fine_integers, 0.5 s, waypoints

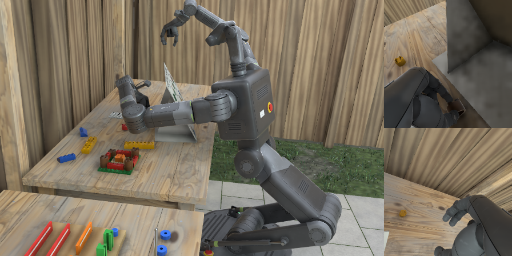R 602 -262 351, 0 0 -100, 100 0 0, 44, tips 15 17 124, 24 76 125, 6 76 126, -10 40 66, -22 40 59. L 553 6 35, -33 -10 -94, -29 96 0, 6, tips 15 -31 124, 16 -60 125, 6 -44 66, -10 -41 58, -21 -41 53. Base. Camera -454 1519 724, 41 -83 -38, -88 -47 6
60220,-26215,35143,-22254,-22147,-72,4430,1462,1681,12391,2361,7621,12538,584,7602,12564,-972,4009,6598,-2156,3955,5923,55254,579,3525,4131,-27625,678,619,1529,-3084,12377,1563,-6002,12473,632,-4404,6583,-965,-4112,5802,-2146,-4073,5273,0,0,0

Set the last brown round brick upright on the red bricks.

60217,-26240,35159,-22255,-22149,-65,4378,1468,1691,12393,2357,7580,12535,581,7596,12567,-976,4009,6609,-2130,3945,5865,55255,559,5348,4132,-27628,685,0,1631,-4154,12099,1786,-4959,12168,634,-4505,6314,-1062,-4229,5562,-2136,-4132,5140,-16,5,1
